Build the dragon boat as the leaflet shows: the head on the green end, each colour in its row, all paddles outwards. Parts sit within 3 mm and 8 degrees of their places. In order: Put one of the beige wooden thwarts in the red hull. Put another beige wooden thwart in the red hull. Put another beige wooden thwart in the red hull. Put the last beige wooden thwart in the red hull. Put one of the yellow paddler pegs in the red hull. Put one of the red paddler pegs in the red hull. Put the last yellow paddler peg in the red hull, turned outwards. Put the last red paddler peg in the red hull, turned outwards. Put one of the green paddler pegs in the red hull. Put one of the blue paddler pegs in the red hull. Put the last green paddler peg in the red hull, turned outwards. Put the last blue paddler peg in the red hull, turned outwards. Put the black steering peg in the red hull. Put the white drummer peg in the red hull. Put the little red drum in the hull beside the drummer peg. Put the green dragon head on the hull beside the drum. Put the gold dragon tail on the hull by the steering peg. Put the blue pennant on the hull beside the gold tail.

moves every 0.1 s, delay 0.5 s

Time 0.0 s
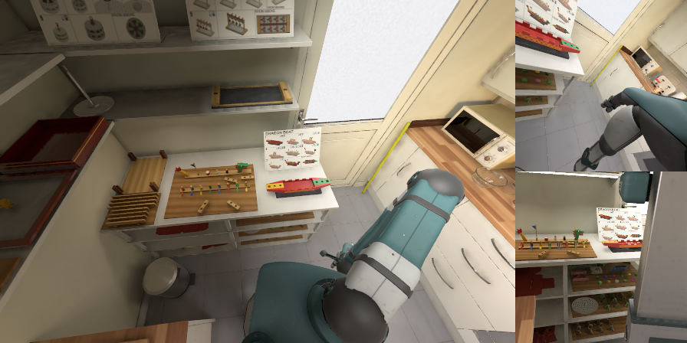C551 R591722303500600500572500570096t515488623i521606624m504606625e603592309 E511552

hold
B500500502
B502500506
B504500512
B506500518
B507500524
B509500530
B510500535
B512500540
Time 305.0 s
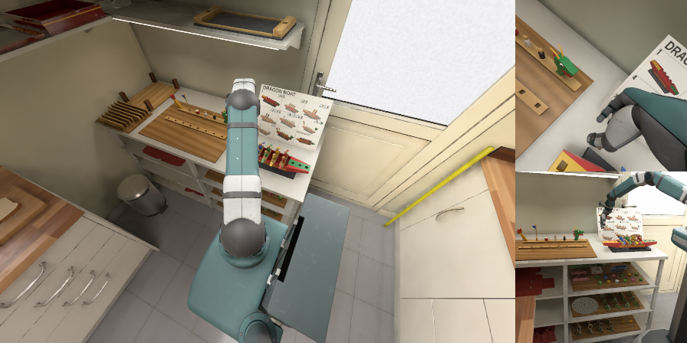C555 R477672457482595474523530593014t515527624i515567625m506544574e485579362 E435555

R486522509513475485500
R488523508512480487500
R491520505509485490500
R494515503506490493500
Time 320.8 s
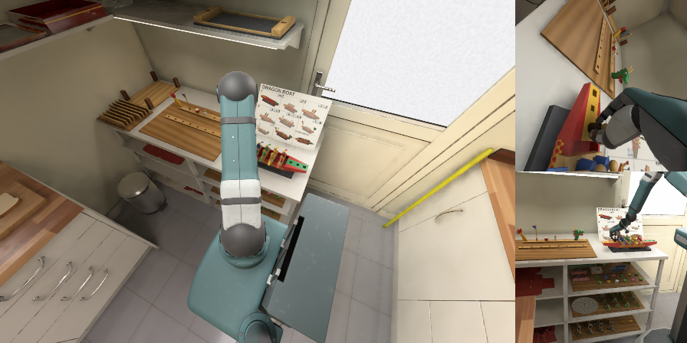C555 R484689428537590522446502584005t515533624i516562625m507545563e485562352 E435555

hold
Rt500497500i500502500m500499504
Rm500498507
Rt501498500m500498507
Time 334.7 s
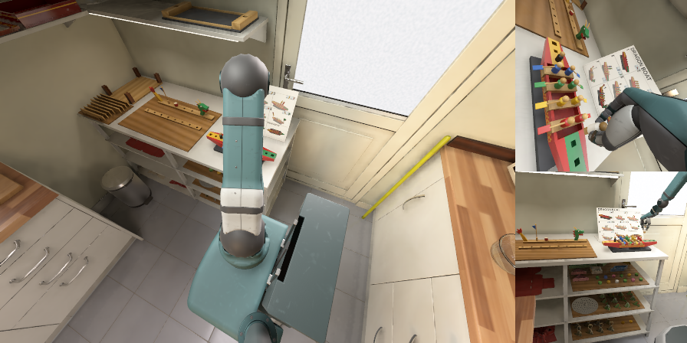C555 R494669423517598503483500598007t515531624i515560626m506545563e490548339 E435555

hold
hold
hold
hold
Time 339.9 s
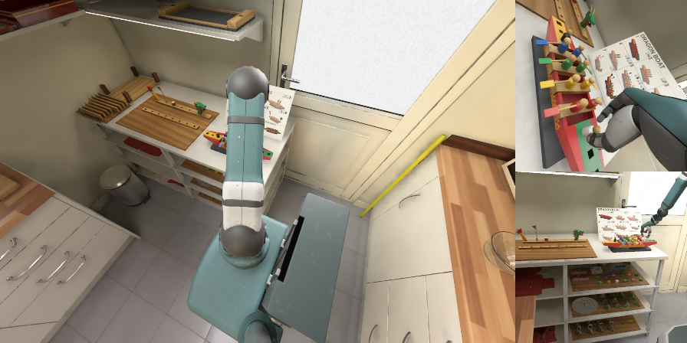C555 R494680426517598502483501598015t515527624i515568625m507544572e491554345 E435555

R506492547501501500500
R506498548
R505501548
R505505545
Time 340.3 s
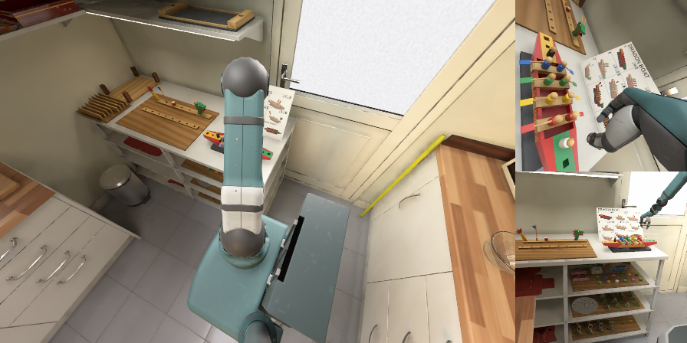C555 R495665434517598502483501598014t515527624i515568625m507544574e491551343 E435555

R504508540
R503511532
R502512523
R502509515502500500500
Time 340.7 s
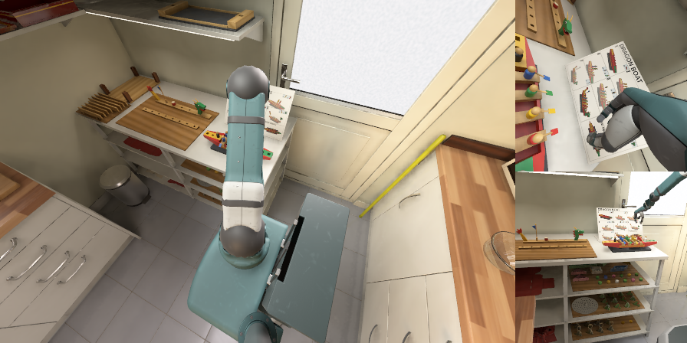C555 R497662454517599502484501599014t515527624i515568625m507544574e492563353 E435555

R501506509
hold
R500501501
hold
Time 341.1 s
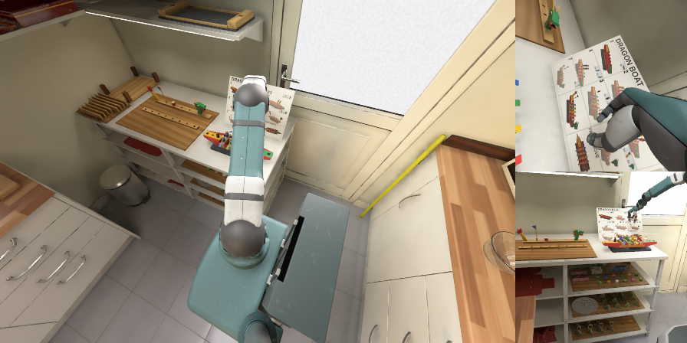C555 R499666469517598501484501599014t515527624i515568625m507544574e493578361 E435555

hold
hold
B503500500
B509500500
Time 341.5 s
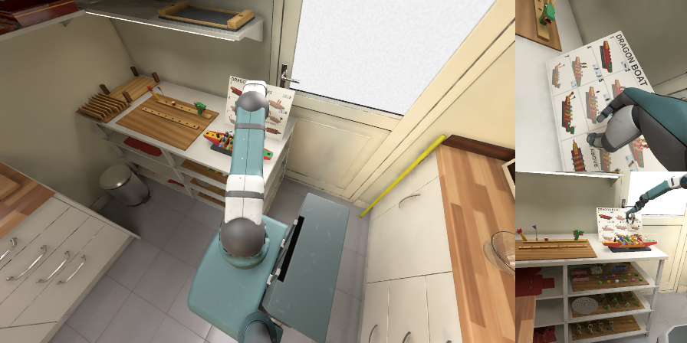C555 R499668473517598503484500599014t515527624i515568625m507544574e493581362 E435555

B516500501
B522500501
B529500501
B535500501
B540500501
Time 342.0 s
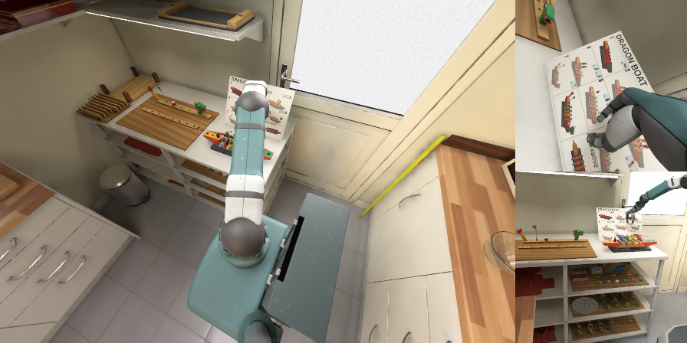C555 R499668473517598503484500599014t515527624i515568625m507544574e492581363 E435555

B545500501
B551500501
B556500502
B560500502
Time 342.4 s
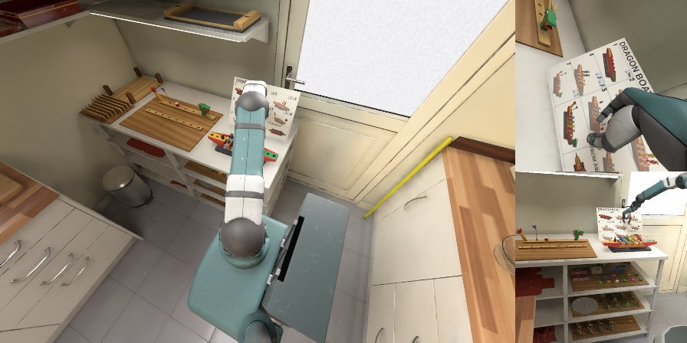C555 R499668473517598503484500599014t515527624i515568625m507544574e490581364 E435555

B563500502
B566500502
B569500502
B570500502
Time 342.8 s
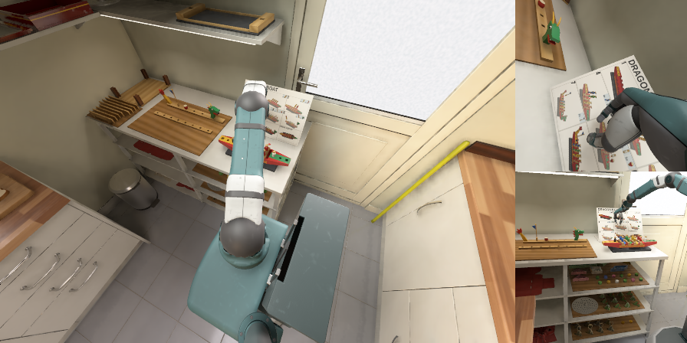C555 R499668473517598503484500599014t515527624i515568625m507544574e490581364 E435555

B572500502
B573500503
B573500503
B573500502
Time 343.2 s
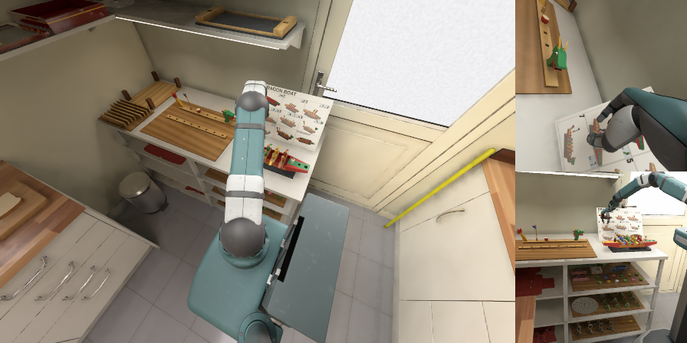C555 R499668473517598503484500599014t515527624i515568625m507544574e489581364 E435555

B572500502
B570500502
B567500502
B564500502
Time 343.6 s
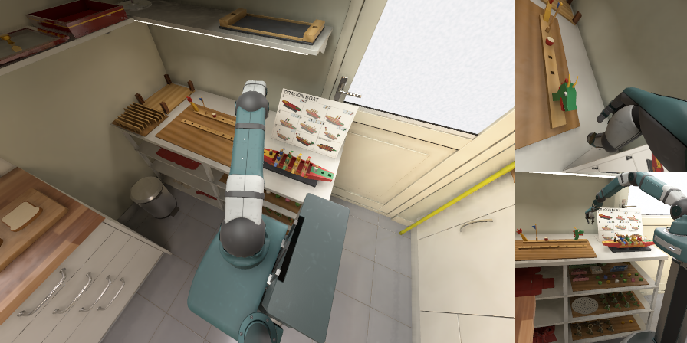C555 R499668473517598503484500599014t515527624i515568625m507544574e489581364 E435555

B561500502
B558500502
B554500502
B549500502
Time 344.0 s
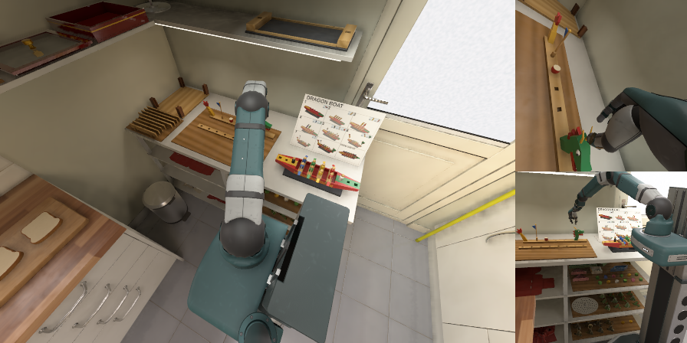C555 R500668473518598503484500599014t515527624i515568625m507544574e490581364 E435555

B543500501
B538500501
B532500501
B526500501
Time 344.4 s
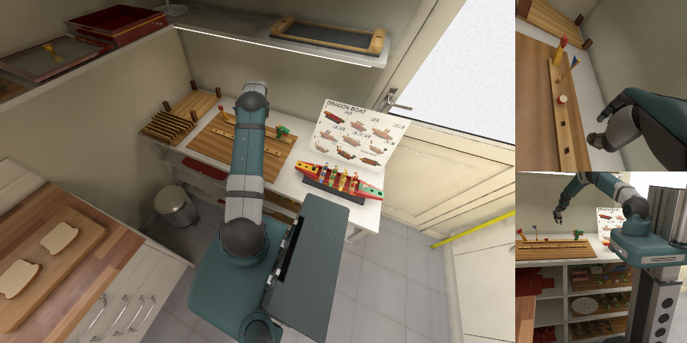C555 R500668473518598503484500599014t515527624i515568625m507544574e491581364 E435555

B520500500
B513500500
B506500500
hold
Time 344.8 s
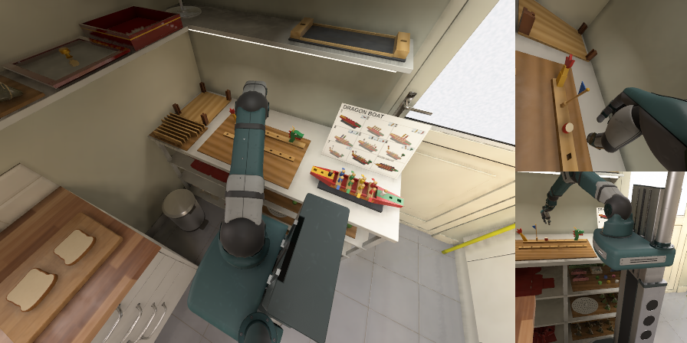C555 R500668473518598503484500599014t515527624i515568625m507544574e492581363 E435555

hold
hold
hold
R503507500t500494500i500506500
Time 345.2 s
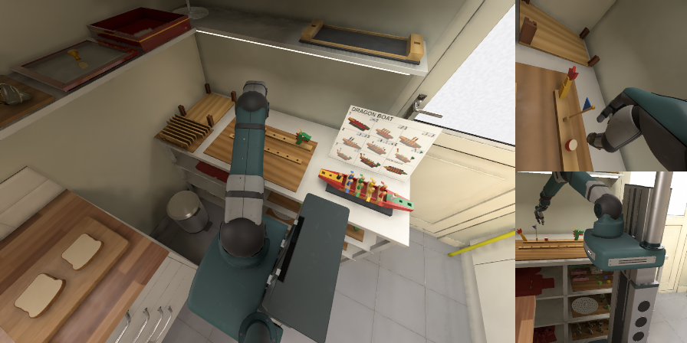C555 R500668473518598503484500599014t515527624i515568625m507544574e493581362 E435555

R508516499500501500500
R513527499500502500500
R515534500500502500500
R514533500
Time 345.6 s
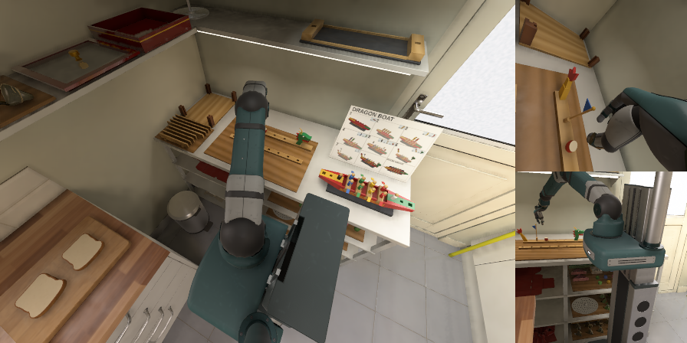C555 R500668473518598503484500599014t515527624i515568625m507544574e493581362 E435555

R511528500500501500500
R506519500
R503511500
R501505499
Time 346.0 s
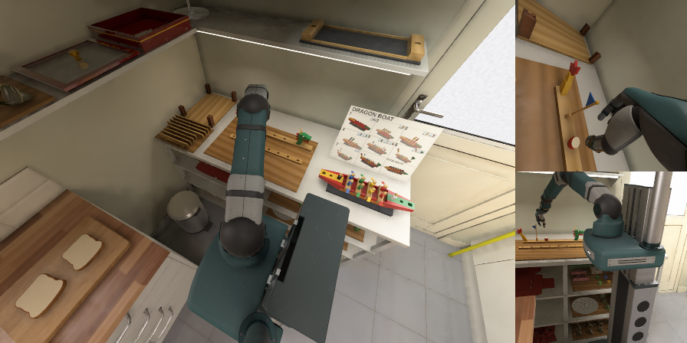C555 R503677473518598503486500599023t515521624i515573625m507544574e495587365 E435555

hold
R500500500
hold
R501501500500500500500
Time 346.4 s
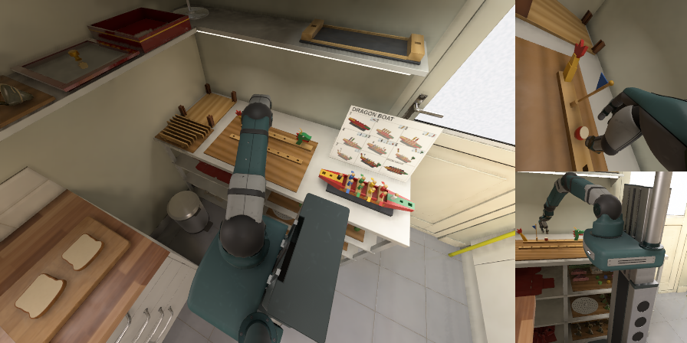C555 R507687473518598502487500599023t515521624i515573625m507544574e497593366 E435555

R501507500
R501515500500501500500
R502521501
R503521501
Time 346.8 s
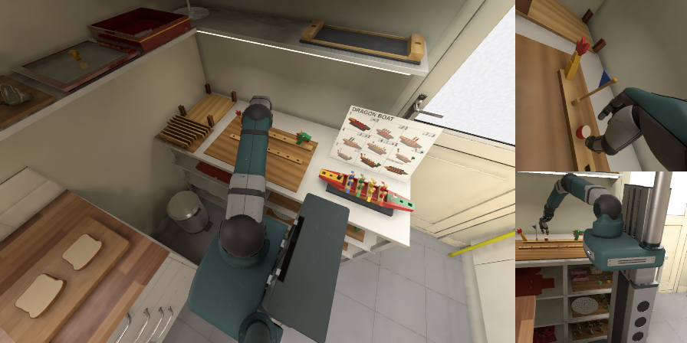C555 R507688473518598502487500599023t515521624i515573625m507544574e497594366 E435555

R503517500
R502511500501501500500
R501505500
R500502499500500500500
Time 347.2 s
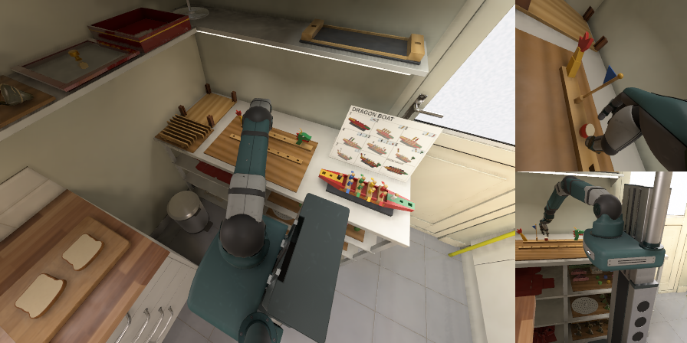C555 R508694473518598502488500599023t515521624i515573625m507544574e497598367 E435555

R500500500
hold
hold
hold
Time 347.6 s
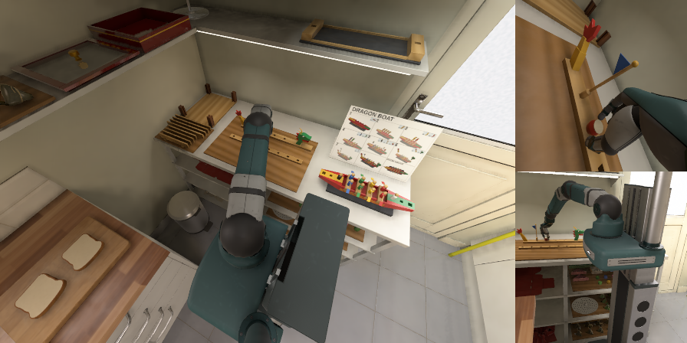C555 R509699473518598502489500599023t515521624i515573625m507544574e498602368 E435555

hold
hold
hold
R499500500
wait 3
Rt500505500i500495500
hold
Rt500505500i500495500
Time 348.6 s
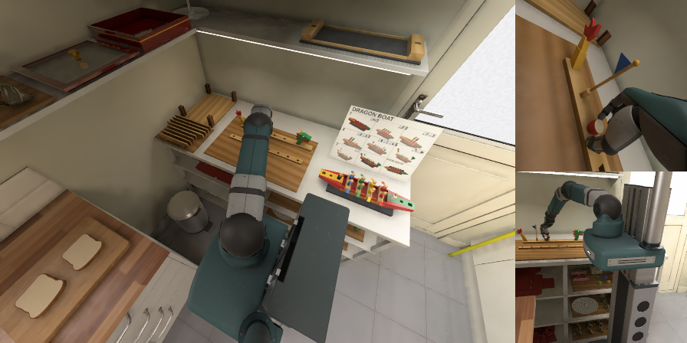C555 R509699473518598502488500599023t515521624i515573625m507544574e497603368 E435555

Rt500504500i500495500
Rt500504500i500495500
Rt500504500i500495500
Rt499500500i500498500
Rt500503499i501495499m500499499
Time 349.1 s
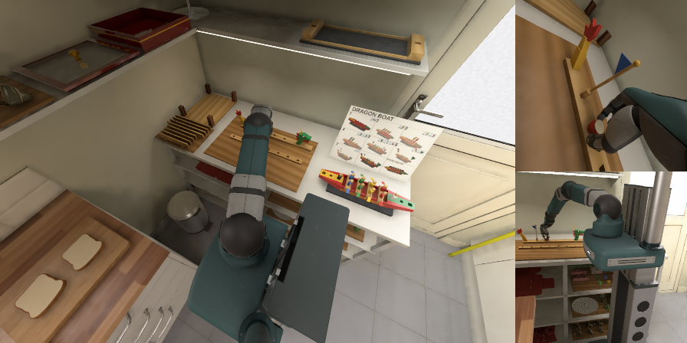C555 R509699473518598502488500599016t516525624i515569625m507544574e497603368 E435555

R500499500t500507498i501491497m500500497
R500494500
R500487499t501508498i501491498m500500497
R499481497i501492498m500500497
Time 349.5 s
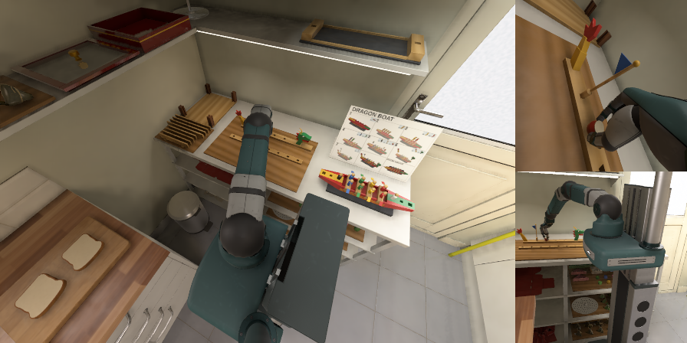C555 R509699473518598502488500599013t515528625i515566626m507544574e497603368 E435555

R498478493m500500497
R494475480t500506499i501495499m500500497
R490474466500499500500t500504500i500498500m500500497
R487475456
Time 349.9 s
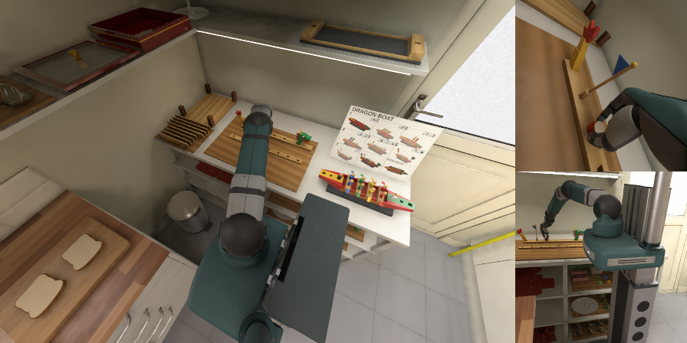C555 R509697473518598502488500599011t515528624i515564625m507544571e497600367 E435555

R486478452499499500500t500504499i500496499m499500500
R485479451498498500500t500505498i501494498
R485480451i501493498m500500499
R486480452499498500500t500506498
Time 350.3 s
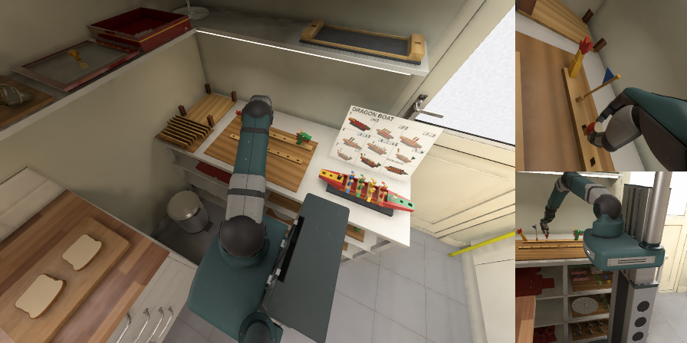C555 R506686465518598503488499599010t515529624i515564625m507544567e496583363 E435555

R487481455t501508498i501493498m500501498
R488484462499499500500m500501498
R490488470499499500500
R493493480498499500500m500500498
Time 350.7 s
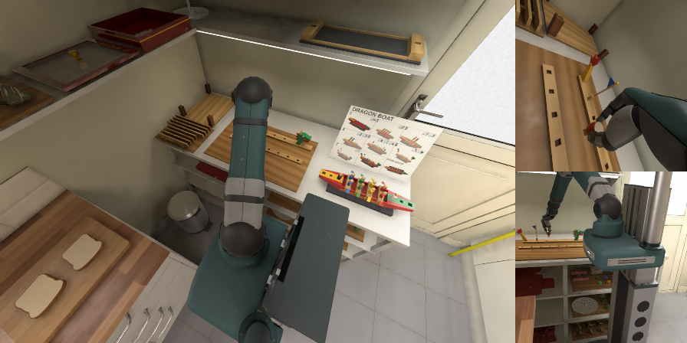C555 R500677444517598503486499599010t515529624i515564625m506544567e493562352 E435555

R496496488
R498498494t500506499i501494499
Rt500504499i500497499m500500501
R500500501500500500500t500503499m500499503
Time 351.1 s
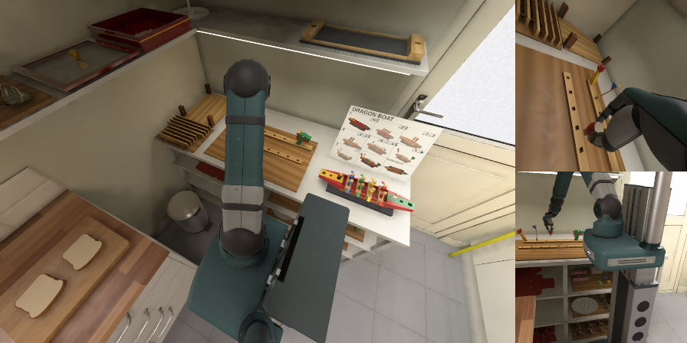C555 R495670427517598504483499599010t515529624i515563625m507545564e491550341 E435555

R500500501m500499504
Rt500503500
B495500500
B486500500
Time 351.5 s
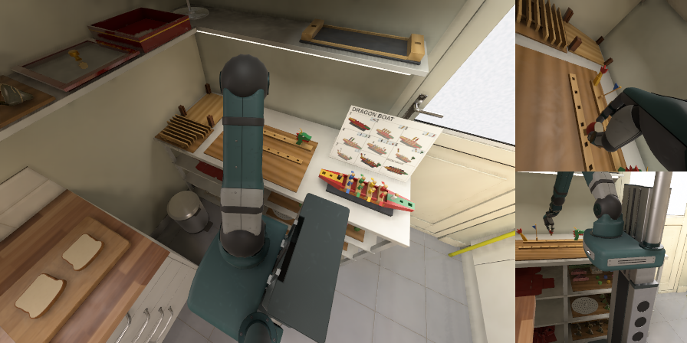C555 R494669424517598503483500599011t515529624i515564625m507545563e491548339 E435555

B475500500
B465500499
B457500499
B449500499
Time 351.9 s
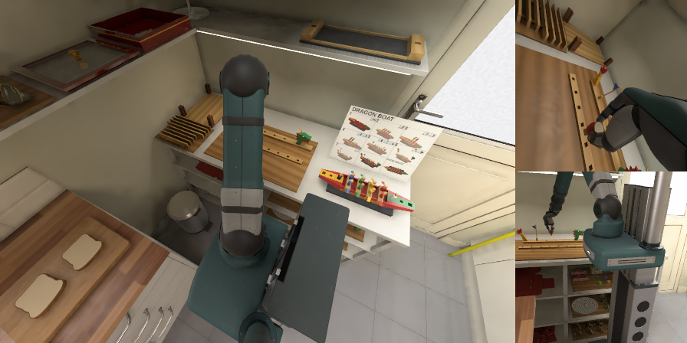C555 R494669424517598503483500598011t515529624i515564625m507544566e491548339 E435555

B443500499
B438500498
B434500498
B432500498
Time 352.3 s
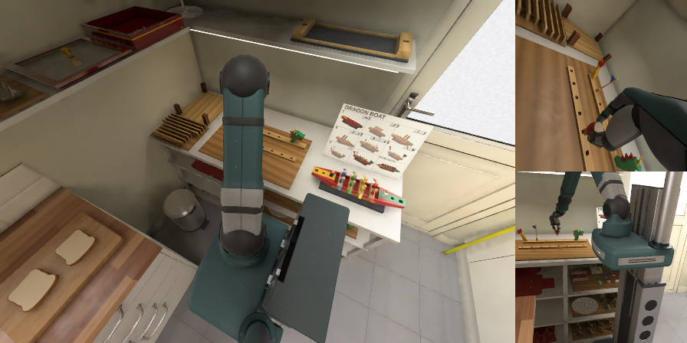C555 R494669424517598503483500599011t515529624i515564625m507544567e491548339 E435555

B432500498
B433500498
B436500498
B441500499
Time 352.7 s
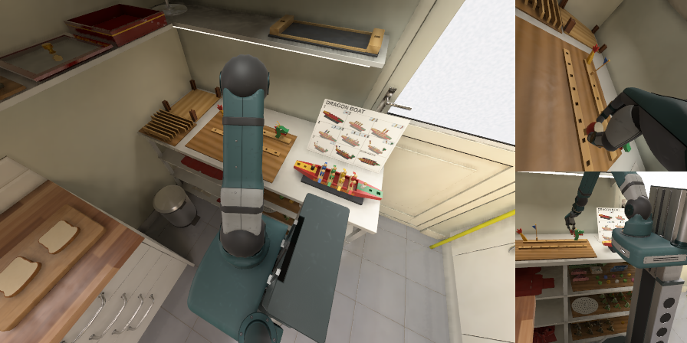C555 R494669424517598503483500599011t515529624i515564625m507544567e491548339 E435555

B447500499
B455500499
B463500499
B472500499
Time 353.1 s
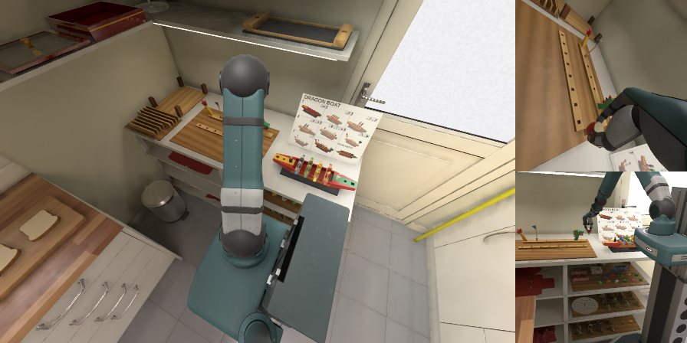C555 R494669424517599503483500598011t515529624i515564625m507544567e490548339 E435555

B482500500
B492500500
B494500500
B487500500
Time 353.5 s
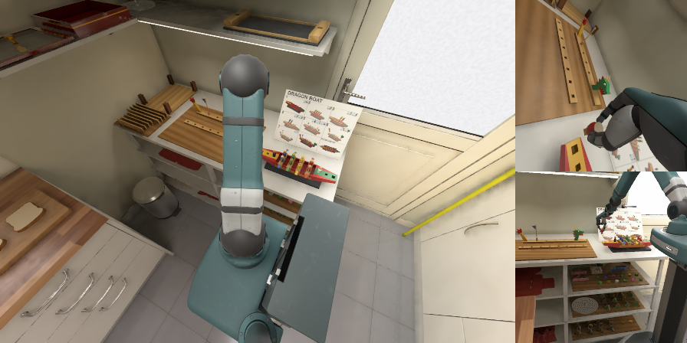C555 R494669424517599503483500598011t515529624i515564625m507544567e490548339 E435555

B477500500
B467500499
B458500499
Rt501504499i501497500m500500502 B450500499
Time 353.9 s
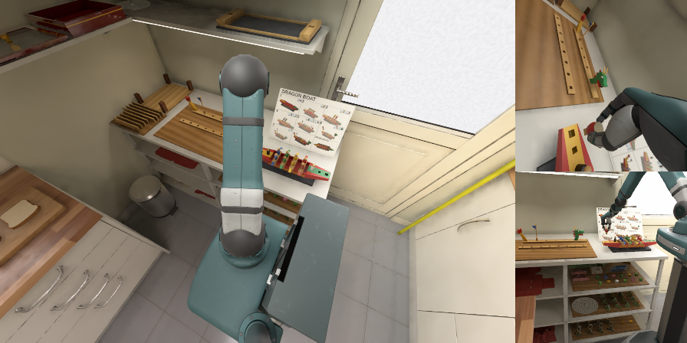C555 R494669424517598503483500598011t515529624i515564625m507544567e491548339 E435555

B444500499
B439500498
B434500498
B433500498
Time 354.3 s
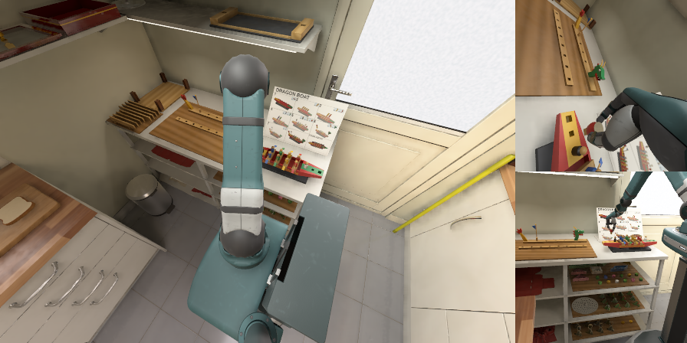C555 R494669424517598503483500599011t515529624i515564625m507544567e491548339 E435555

B432500498
B433500498
R500500500 B435500498
B441500499
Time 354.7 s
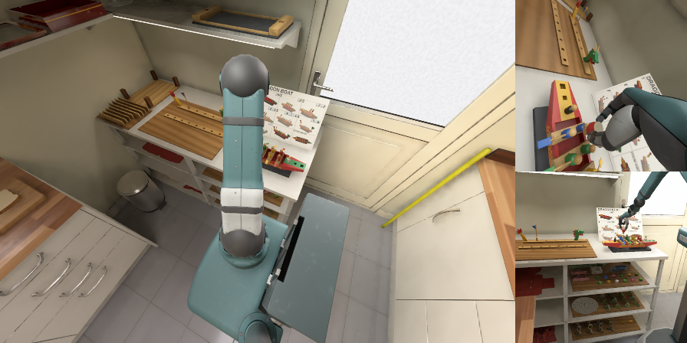C555 R494669424517598503483500599010t516529624i516565626m507544568e491548339 E435555

B446500499
B453500499
B461500499
B471500499
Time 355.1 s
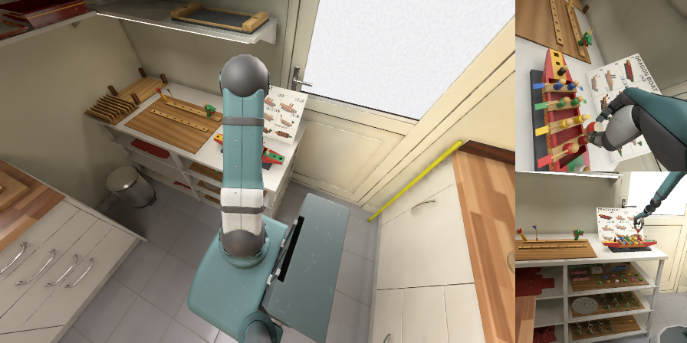C555 R494669424517598503483500599010t516529624i516565626m507544568e490548339 E435555

B480500499
B490500500
hold
hold
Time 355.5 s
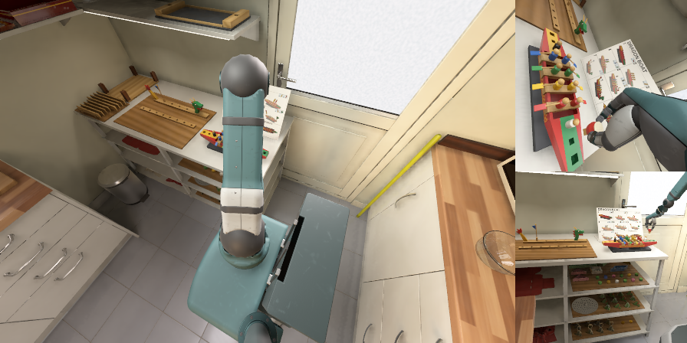C555 R494669424517599503483500599010t516529624i516565626m507544568e490548339 E435555

hold
hold
R497505501500499500500
R493511504501498500500
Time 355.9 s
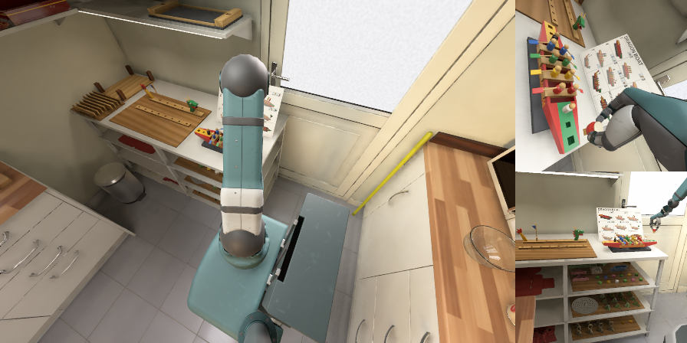C555 R494669424517598503483500599010t516529624i516565626m507544568e490548339 E435555

R489519506501498500500
R487524506501497500500
R490524505
R494521503501499500500
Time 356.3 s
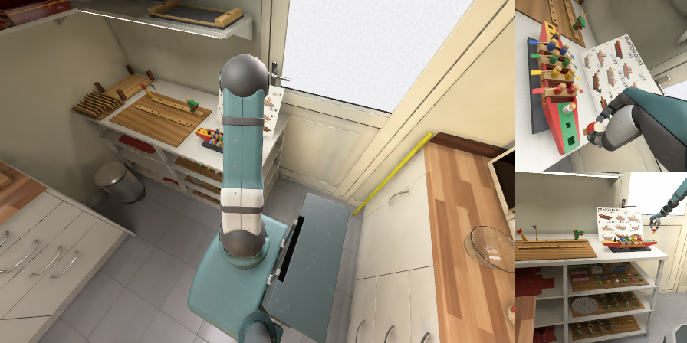C555 R493670424517598503482500598010t516529624i516565626m507544568e490549340 E435555

R497515501
R499509500
hold
hold
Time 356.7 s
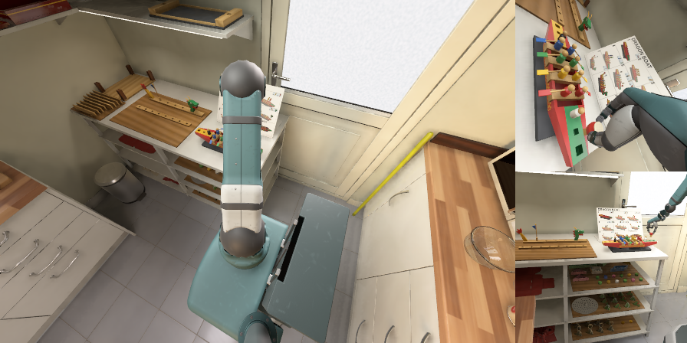C555 R489679427517598505479499598010t516529624i516565626m507544568e489555346 E435555

hold
hold
R500500500
hold
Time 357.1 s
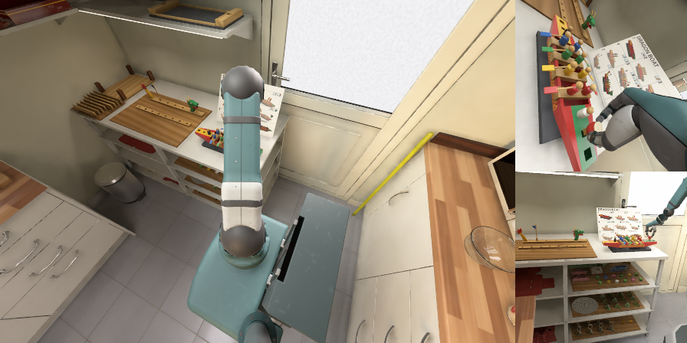C555 R489684427517598505479499598010t516529624i516565626m507544568e489558349 E435555

hold
hold
hold
R501500500
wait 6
R501501499
R502503499501500499500
R502506499
R501508500
R500506500500500500500
Rt501505499i500494499m500500499
Rt499505499i500494498
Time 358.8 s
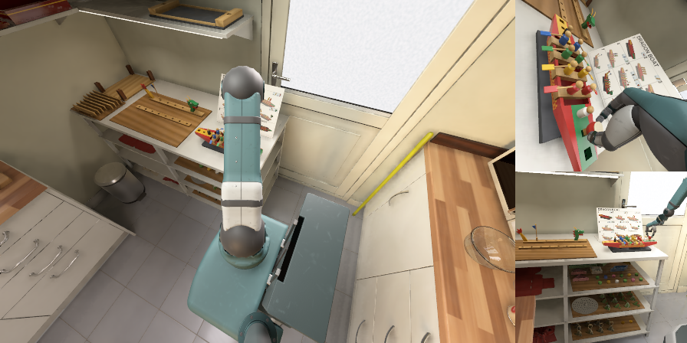C555 R489684427518598505479498598010t516529624i516565626m507544568e489558349 E435555

Rt499504499i500495498m500500498
Rt499501501i500498501m500500507
Ri500501501
Rt500501501i500499501
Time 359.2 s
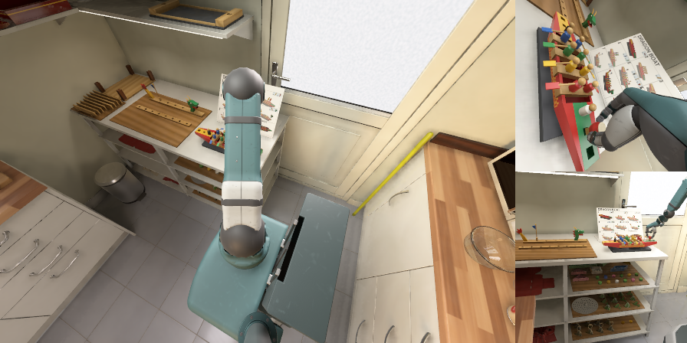C555 R489686427518598506478498598008t516531624i516563625m507544568e489559350 E435555

Rt500504500i501496500
Rt500505500i500496500
Rt499505500i500496500
Rt499504500i500496500
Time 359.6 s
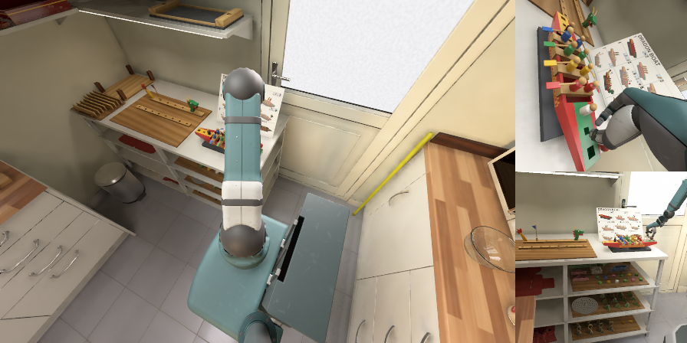C555 R489686427518598506478498598002t515534624i516558625m507543571e489559350 E435555

R500499500t500504500i501496500
R500496500t501503499i501497499m500500499
Rt501508497i501492497m500500497
Rt500505498i500495498
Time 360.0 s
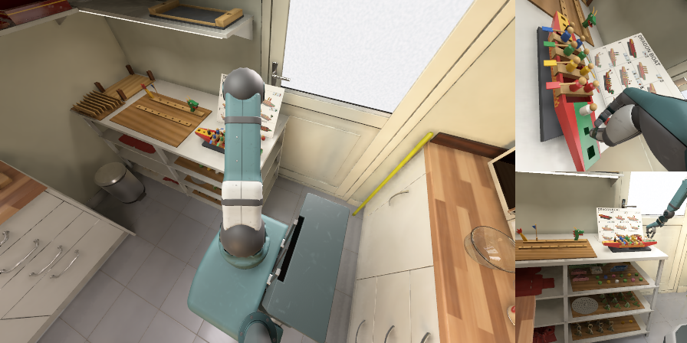C555 R489686427518598506478498598000t515538624i516555625m507544574e489559350 E435555

R500500500m500500497
Ri501496499m500500497
Rt501504499m500500497
Ri501496499
